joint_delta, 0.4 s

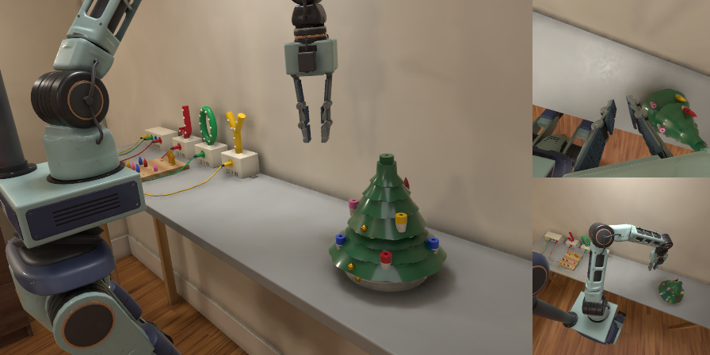R joints -15 35 -64 102 34 65 86, 432 -251 221, 1 -1 -100, 56 -83 1, 26. Torso joints 381. Base. Camera -198 -901 438, 57 76 -32, 78 -62 -8

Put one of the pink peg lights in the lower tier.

R334416492617440427487500 B500500500
